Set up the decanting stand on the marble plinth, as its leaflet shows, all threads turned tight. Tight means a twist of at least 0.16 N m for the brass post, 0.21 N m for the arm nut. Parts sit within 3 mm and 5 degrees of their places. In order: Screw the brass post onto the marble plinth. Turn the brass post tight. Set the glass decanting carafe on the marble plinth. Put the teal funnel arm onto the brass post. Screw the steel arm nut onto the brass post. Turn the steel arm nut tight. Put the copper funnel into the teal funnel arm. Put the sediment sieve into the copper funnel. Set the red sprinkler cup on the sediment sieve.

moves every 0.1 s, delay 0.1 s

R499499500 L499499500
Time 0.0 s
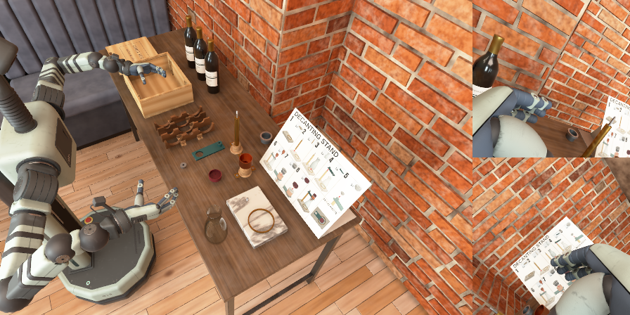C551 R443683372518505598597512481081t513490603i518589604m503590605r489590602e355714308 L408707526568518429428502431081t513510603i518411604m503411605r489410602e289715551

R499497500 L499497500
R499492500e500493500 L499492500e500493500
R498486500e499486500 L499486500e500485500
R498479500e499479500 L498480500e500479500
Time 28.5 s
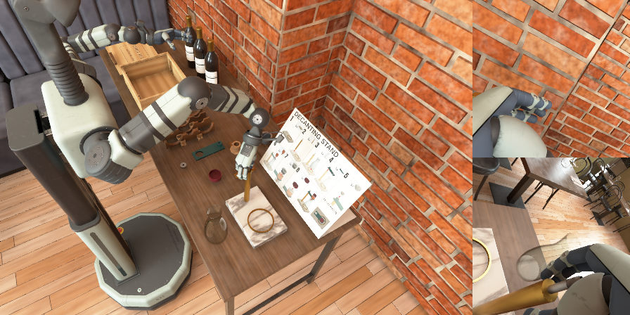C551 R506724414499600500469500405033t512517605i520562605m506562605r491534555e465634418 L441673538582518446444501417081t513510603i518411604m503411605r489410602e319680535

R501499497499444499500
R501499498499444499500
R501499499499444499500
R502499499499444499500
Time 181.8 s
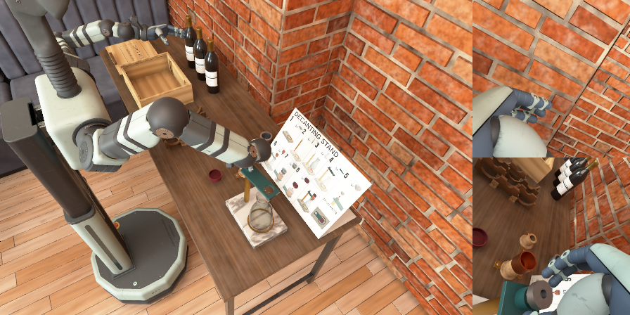C551 R507712416500600500479500598039t513514604i520566605m506565605r492534555e459621377 L433672546582518446445502417081t513510603i518411604m503411605r489410602e311679543

R497500498499446501500
R497500498499446501500
R497499498498447501500e518531517
R497499498498447501500
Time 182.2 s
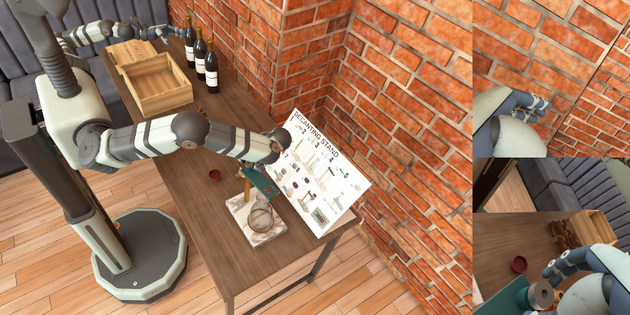C551 R507712415500600500416500554039t513514604i520566605m506565605r492534555e469635382 L433672546582518446445501417081t513510603i518411604m503411605r489410602e311679543

R497499498499447501500
R498500498499446500500e504511533
R498499498499446500500e497498542
R498499499498448500500e492493547
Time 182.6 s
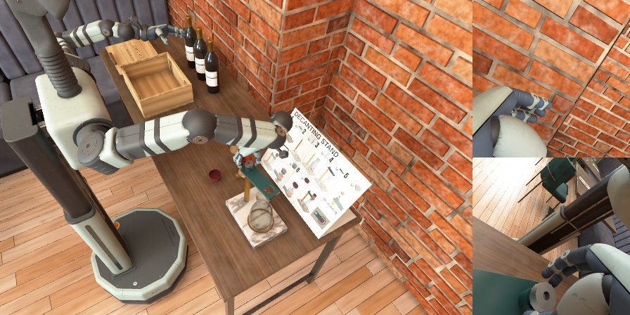C551 R507712414500600501402500479039t513514604i520566605m506565605r492534555e473643392 L433673546582518446445501417081t513510603i518411604m503411605r489410602e311680543

R498498499498451500500e488494551
R499499499499459500500e487499547
R499498499500477500500
R499499498500492500500
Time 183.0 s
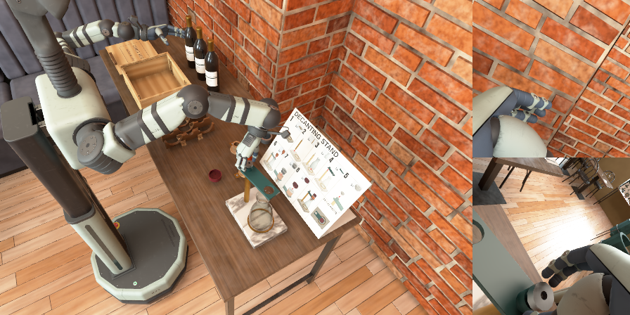C551 R507712414500600500434500425039t513514604i520566605m506565605r492534555e468640412 L433673546582518446445501417081t513510603i518411604m503411605r489410602e311680543

hold
hold
hold
hold
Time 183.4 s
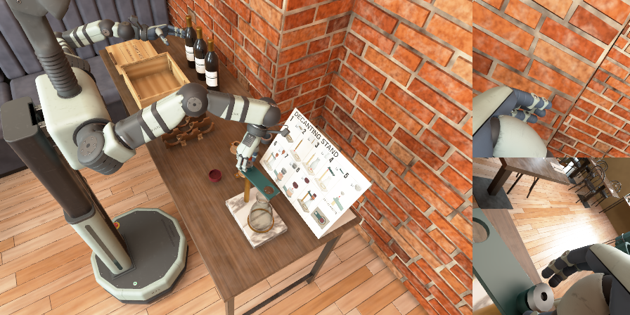C551 R507712413500600500436500423039t513514604i520566605m506565605r492534555e467641415 L433672546582518446445502417081t513510603i518411604m503411605r489410602e311680543

hold
R498500499
hold
hold
Rt500501500i500499500
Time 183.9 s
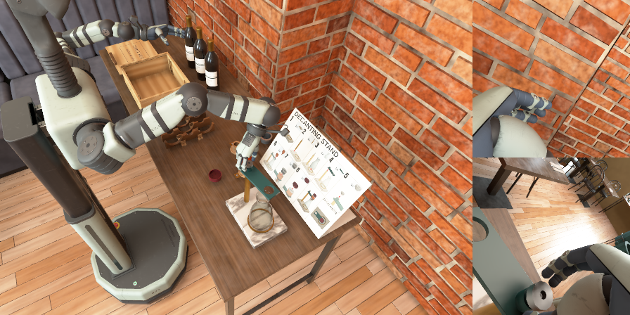C551 R506711414500600500436500423039t513514604i520566605m506565605r492534555e467640415 L433672546582518446445501417081t513510603i518411604m503411605r489410602e311680543

Rt500504500i500496500m500496500
Rt500505500i500495500
Rt500505500i500495500m500496500
Rt500504500i500495500m500496500
Rt500504500i500495500m500496500
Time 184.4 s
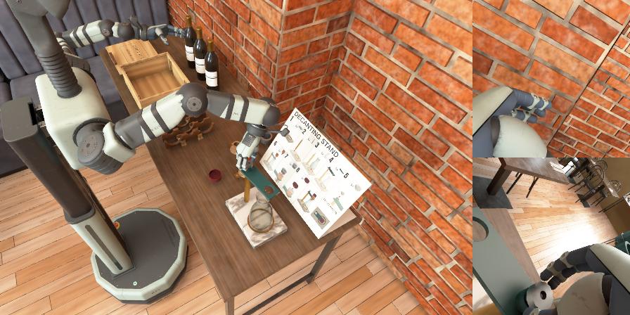C551 R506712414500600500436500423031t513518604i520561605m506561605r492534555e467640415 L433672546582518446445501417081t513510603i518411604m503411605r489410602e311680543

Rt500504500i500495500m500496500
Rt500499500i500495500m500496500
R498500498m500496501
Ri500500499m500496501
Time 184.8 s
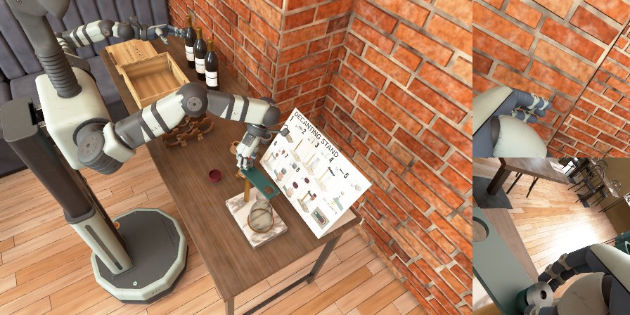C551 R507712414500600500436500423024t513520605i520556606m506556605r492534555e467640415 L433673546582518446445501417081t513510603i518411604m503411605r489410602e311680543

Rm500495500
Rt500505499i500497499m500498499
Rt500511498i499493499m499497498r500500498
Rt501516497i499491499m499494497
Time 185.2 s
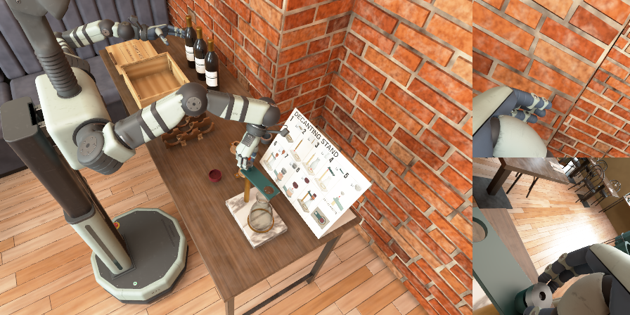C551 R506711414500600500436500423023t513519604i520555605m506554606r492534555e467640415 L433672546582518446445502417081t513510603i518411604m503411605r489410602e311680543

Rt501512498i499494499m500495498r500500497
R499500499500501500500t501510498
R499500499500503500500r500500498
R499500498500508500500r500500498e500496495
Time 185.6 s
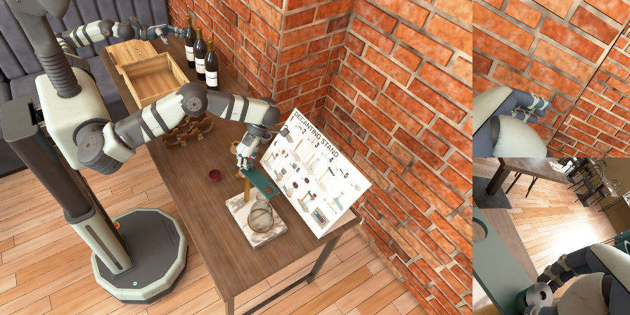C551 R506711414500600500435499424021t513520605i520554606m506554605r492534552e467640415 L433672546582518446445502417081t513510603i518411604m503411605r489410602e311680543

R499500498501514500500r500500498
R499500499501527500500
R499501498501542499500r500500498
R499500498501551499500
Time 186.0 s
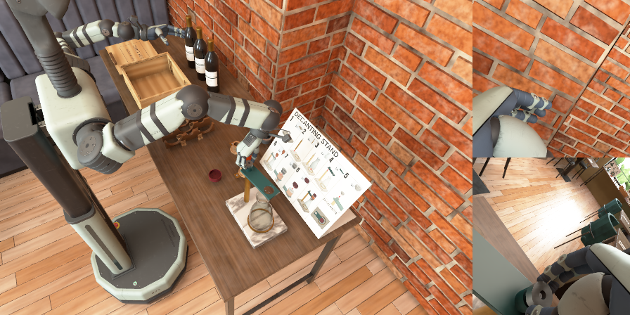C551 R506712414499600500416499446020t512521604i520554606m506553605r492534550e468638409 L433673546582518446445501417081t513510603i518411604m503411605r489410602e311680543

R499500498502553500500
R499500499502554500500t504512497i499493498r500501498
R499501499501554500500t504513497i499492498m499495498
R500501499501554499500t505514497
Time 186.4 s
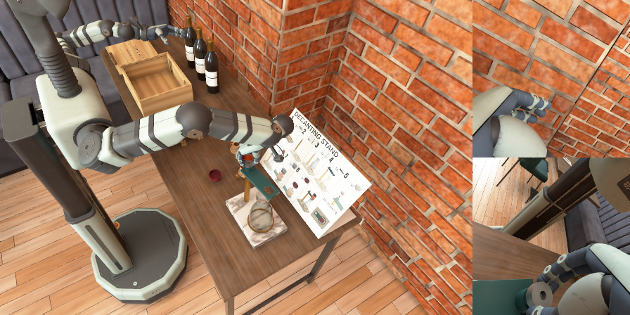C551 R506711415499600500402499520020t511521604i520553605m506553605r492534548e470636391 L433672546582518446445501417081t513510603i518411604m503411605r489410602e311680543

R500501498501554499500r500501499
R500501498501554499500i498492497
R500501498501553500500r500501500
R500501498501554499500
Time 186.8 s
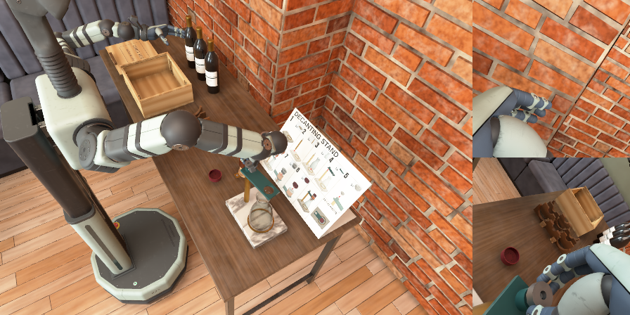C551 R506711416500600500443500582019t511521604i520553605m505552605r492535547e465630376 L433672546582518446445502417081t513510603i518411604m503411605r489410602e311680543

R500501498501555499500
R500501498501554499500
R500501498501554499500
R500500498501554499500
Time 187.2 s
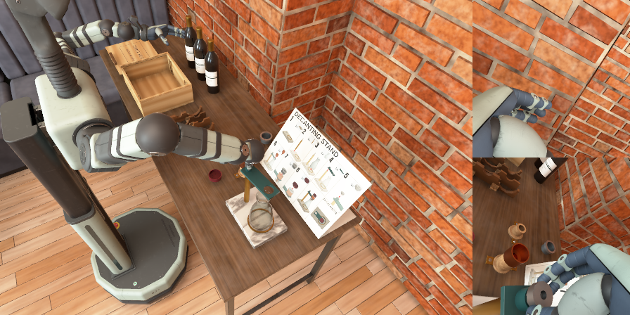C551 R507712416500600500517500598019t511521604i520553605m505552605r492536547e456622365 L433672546582518446445502417081t513510603i518411604m503411605r489410602e311680543

R500500497501554499500
R500500498501553499500
R500500498501554499500
R500499498501554499500
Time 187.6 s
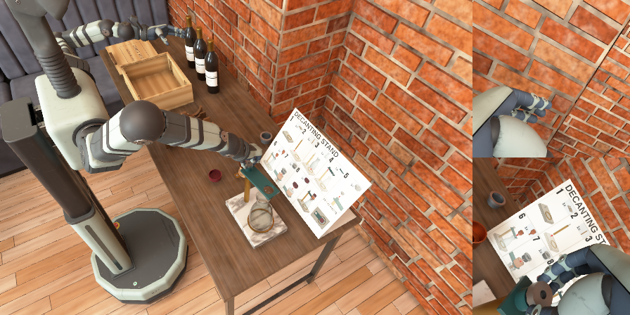C551 R507712416499600500581501559019t512521604i520554605m505552605r492536547e449614366 L433672546582518446445502417081t513510603i518411604m503411605r489410602e311679543

R500499499501553499500
R499498499501553498500
R499498499501554498500
R499498499501554498500
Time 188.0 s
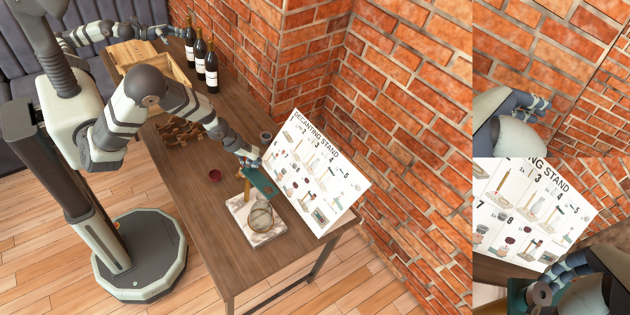C551 R507712415499600500599501485019t512521604i520554605m505553605r492536547e447609389 L433673546582518446445501417081t513510603i518411604m503411605r489410602e311679543

R499498499501554499500
R499499499501553499500t505513496i499490497m500496498
R499499499501554499500
R499499499501554499500
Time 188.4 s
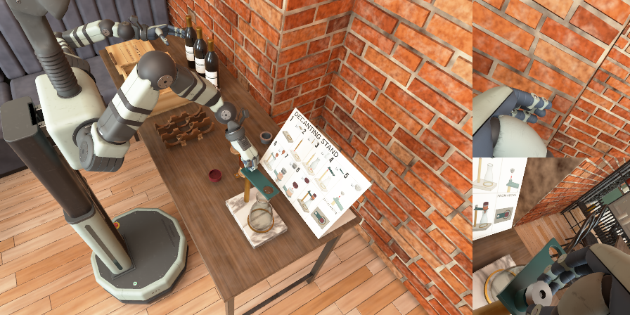C551 R507712414499600500561500420019t512521604i520554605m505552605r492536547e449613409 L433672546582518446445501417081t513510603i518411604m503411605r489410602e311680543

R499499499501554500500
R499499499502553500500
R499500499502552499500
R499500499501538499500
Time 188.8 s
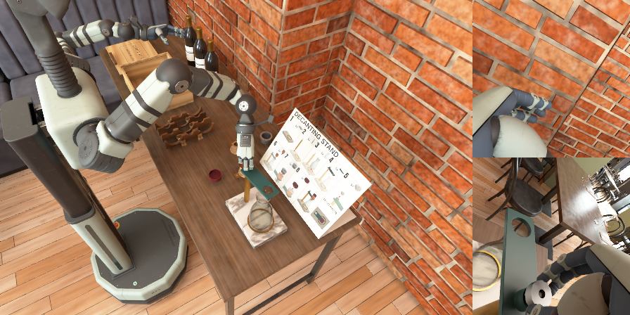C551 R506712414500600500487500401019t512521604i521554605m505552604r492536547e456626419 L433673546582518446445501417081t513510603i518411604m503411605r489410602e311680543

R499499499500517500500
hold
hold
hold
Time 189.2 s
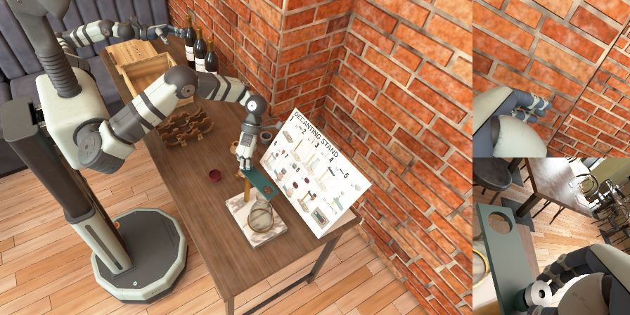C551 R506712414500600499463499407019t511522604i521553605m505552604r492536547e459633424 L433672546582518446445502417081t513510603i518411604m503411605r489410602e311680543

Rt507513497i497490496m500497499
hold
R500499498
hold
R500499498
Rt508513497i499490497
hold
Rt506509498i499493498m500498499
Rt501502500i499498500m500499500
Rt500499500i499500500m500501500
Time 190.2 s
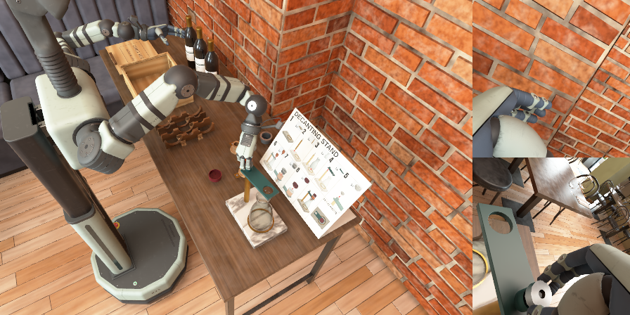C551 R507712414500600499464499407019t511521604i520554605m505553605r492536547e459633424 L433672546582518446445501417081t513510603i518411604m503411605r489410602e311680543

Ri499501500
Rt501499500m500501500
Ri500501500m500501500
Rt501496500i500504500m500504500
Rt501495500i500506500m500508500r500499503
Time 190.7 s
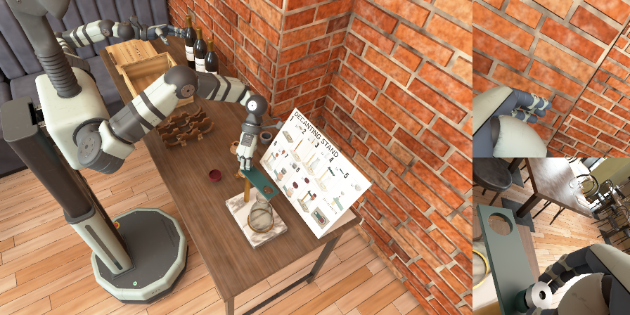C551 R507712414500600499464499407024t511519604i519556605m505555605r492536547e459633424 L433673546582518446445501417081t513510603i518411604m503411605r489410602e311680543

Rt501496500i501505500r500498505
Rt501500500r500498505
Rt501501500r500499505
Ri500501500
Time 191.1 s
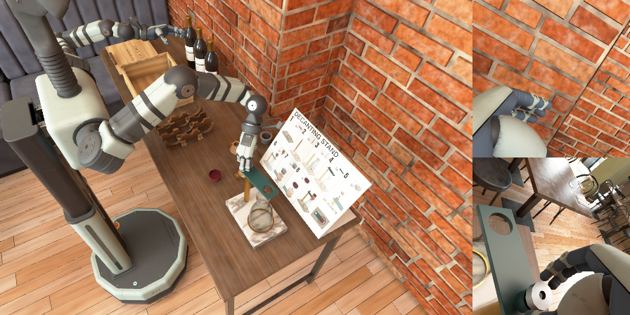C551 R507712414500600499464499407034t512515604i520561605m505562605r492534552e459633424 L433673546582518446445501417081t513510603i518411604m503411605r489410602e311680543

hold
Rr500500501
hold
R499500498501498500500t501498500i500502500m500502500r500500501
R500499498500491500500
R501499497500481500500
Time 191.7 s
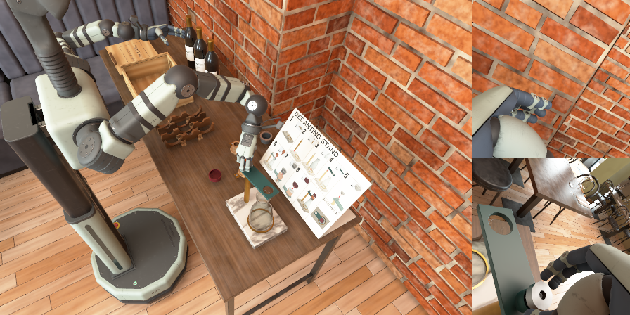C551 R507712414500600500464500407034t512516604i520562606m505563605r492533555e459633424 L433673546582518446445501417081t513510603i518411604m503411605r489410602e311680543

R501499497499465500500
R501499498499453500500
R501499499499448500500
R501499499499454500500e483474485
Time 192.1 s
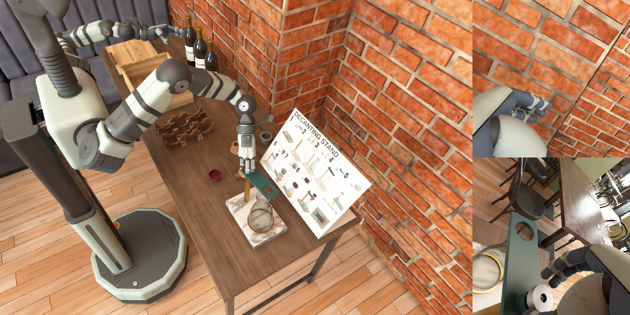C551 R507712414499600500520500402037t513514604i520564606m505564605r492534556e453620416 L433673546582518446445501417081t513510603i518411604m503411605r489410602e311680543

R500499499500473499500
R500500499
hold
hold
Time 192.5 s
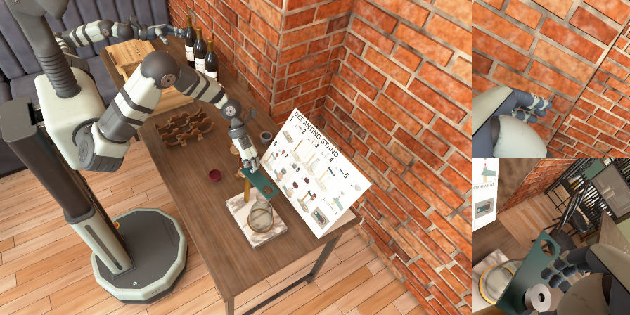C551 R507712414500600500551500414037t513514604i520564606m505564605r492534556e450616413 L433672546582518446445502417081t513510603i518411604m503411605r489410602e311679543

hold
R499499498500500500500
R499499497
hold
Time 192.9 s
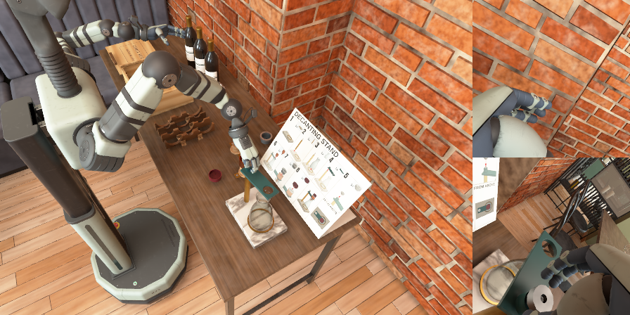C551 R508712414500600500551500414037t513514604i520564606m505564605r492534556e450616413 L433673546582518446445501417081t513510603i518411604m503411605r489410602e311679543

hold
hold
R498500499t500503500i500497500m500498500
Rt500505500i500494500m500496500
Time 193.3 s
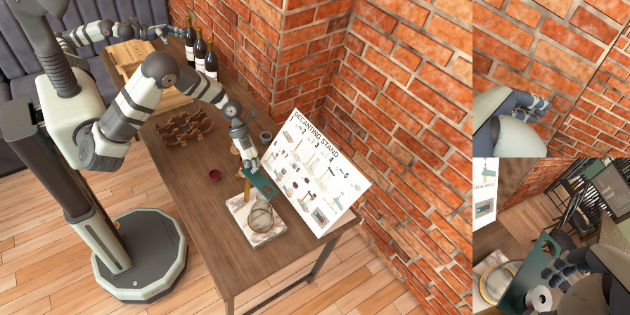C551 R508712414500600500551500414037t513514604i520564606m505564605r492534556e450616413 L433673546582518446445501417081t513510603i518411604m503411605r489410602e311679543

R498499499t500505500m500496500
Rt500504500i500494500m500496500
Rt500499500i500494500m500496500
Ri500494500m500496500
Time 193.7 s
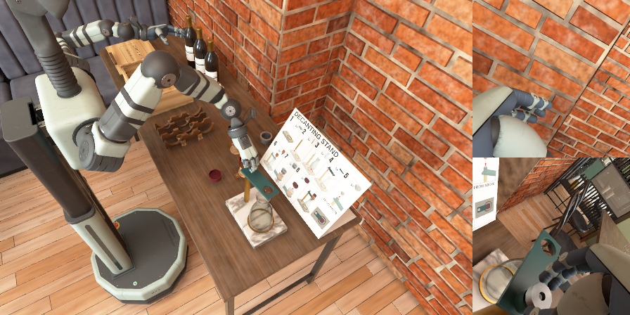C551 R507712414500600500551500414028t513518604i520558606m505560605r492534556e450616413 L433672546582518446445502417081t513510603i518411604m503411605r489410602e311679543

Ri500494500m500496500
Ri500498499m500496500
Rm500496500
Rm500496500
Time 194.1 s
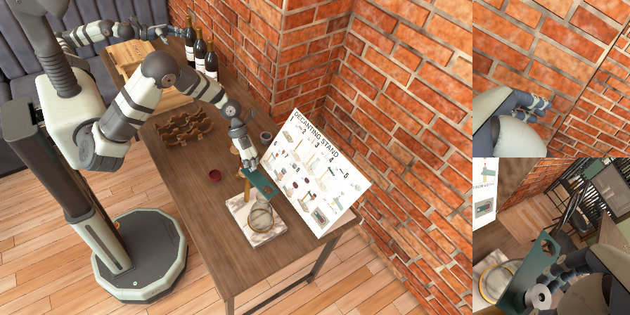C551 R507712414500600500551500414025t513517604i520553606m505555605r492534556e450616413 L433672546582518446445502417081t513510603i518411604m503411605r489410602e311679543

Rm500496500
Rt500506499m500498499
Rt501515497i499494498m500495497r500500498
Rt502523494i498490497m500491496
Rt502522494i498489497m500490496r500500497
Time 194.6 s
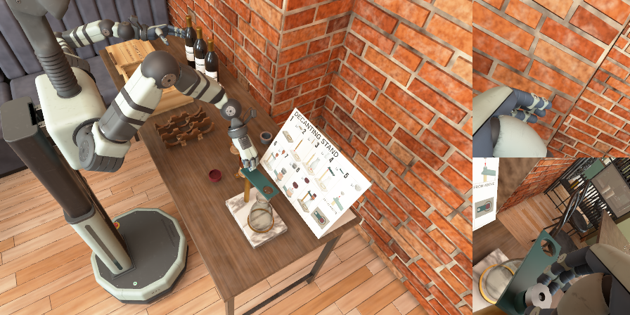C551 R507712414500600500551500414020t513520604i520553605m505552605r492534554e450616413 L433672546582518446445501417081t513510603i518411604m503411605r489410602e311679543

Ri498488497m500489496
Ri498488496r500500498
Rr500500498
R500500499500501500500r500500498
hold
R499500499500502500500r500500498
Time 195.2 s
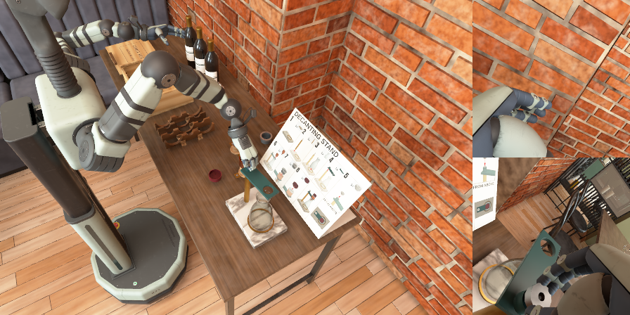C551 R507712414500600500550500414019t512520604i520552605m505552605r492534551e450616413 L433672546582518446445502417081t513510603i518411604m503411605r489410602e311679543

R499500499500503500500
R499500499500505500500
R499500499501507500500r500501498
R499500499501509500500
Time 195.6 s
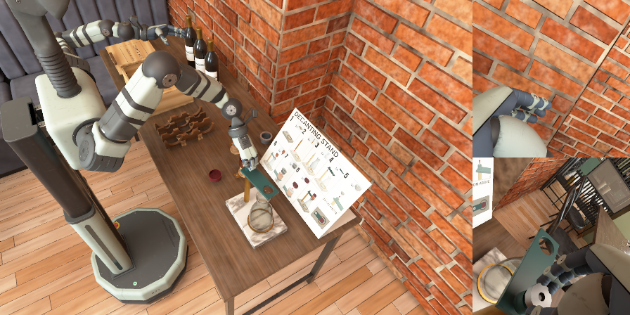C551 R507712414500600500546500411019t512520604i520552605m506552605r492534549e450617414 L433672546582518446445501417081t513510603i518411604m503411605r489410602e311679543

R499500498500510500500t505524492i498488495m499488494
R499500498500509500500t506527490i498487495m499487493r500501499
R499500499500509500500t507530488i498486494m499485492
R499500498501510500500t508529489
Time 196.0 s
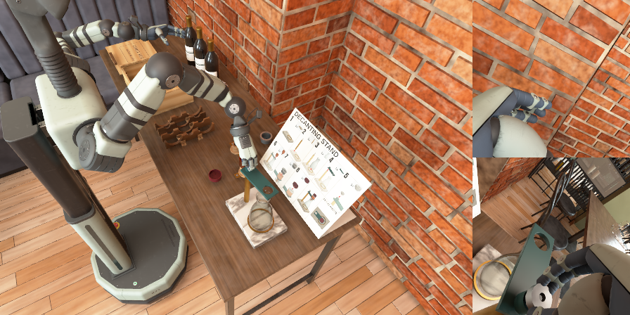C551 R507712414500600500535500406019t510520604i520551605m506552605r492535547e451619416 L433673546582518446445501417081t513510603i518411604m503411605r489410602e311679543

R499500498501510500500r499501500
R500500498501510500500t510529489
R500500499500509500500
R499500499500507500500
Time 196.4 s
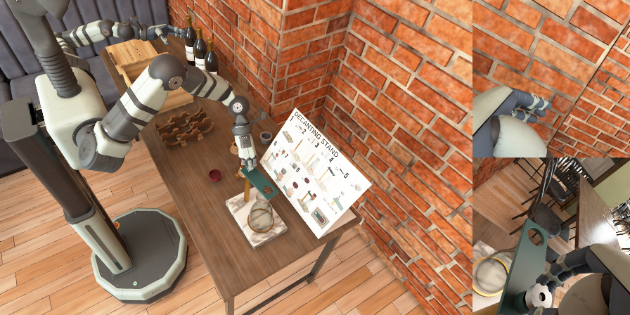C551 R507712414500600500521500402019t509521604i521551605m507553605r491536547e453621417 L433672546582518446445502417081t513510603i518411604m503411605r489410602e311680543

R499500499500505500500
Rt512530489m497483492
R500500498501503500500
R500500498501504500500
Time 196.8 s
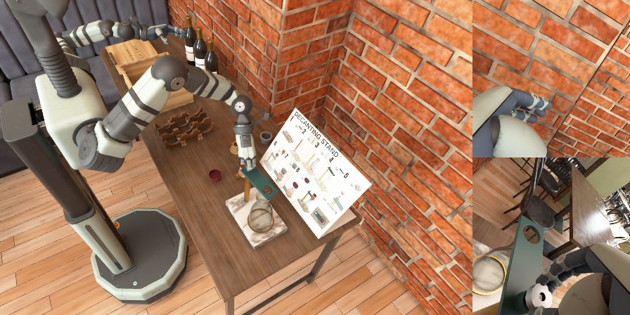C551 R507712414500600499514500401019t509520604i521551605m507553605r491536547e454622418 L433672546582518446445501417081t513510603i518411604m503411605r489410602e311679543

R499500498500504500500t513530488m498484492
R499500499500504500500
R500500499500504500500
R500500498500504500500i497485494m500486493
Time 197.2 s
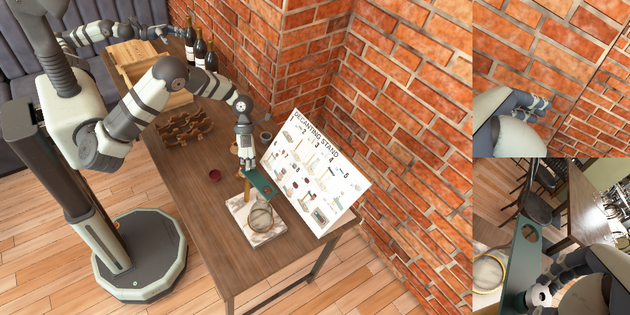C551 R507712414499600500510500400018t510520604i521551605m504552605r491536547e454623419 L433672546582518446445501417081t513510603i518411604m503411605r489410602e311679543

R500500498500503500500
R500500498500503500500
R500500498500504499500
R500500498501504499500
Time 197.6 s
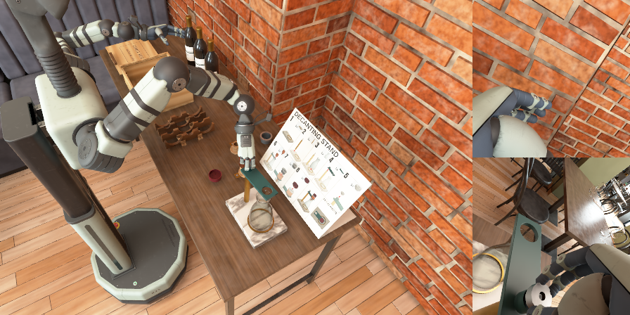C551 R507712414499600500506500400018t510521604i521551605m503551605r491536547e455624419 L433672546582518446445501417081t513510603i518411604m503411605r489410602e311679543

R500500498501504500500
R500500498500504500500
R500500498500504500500t513530488m501487494
R500500498500504500500
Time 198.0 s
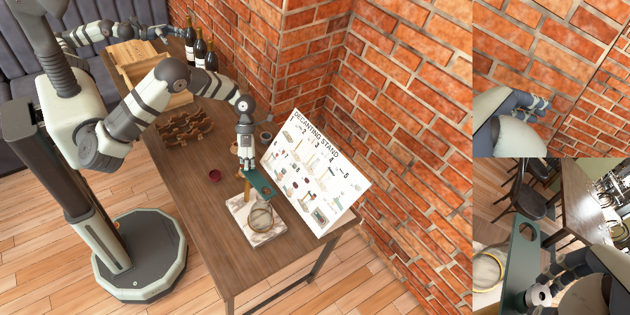C551 R507712414500600500500500400018t510521604i521551605m503551605r491536547e455625420 L433672546582518446445502417081t513510603i518411604m503411605r489410602e311679543

R500500498500504500500
R500500498500504500500
R499500499500504500500t503527489m501486493
R498500499500504500500
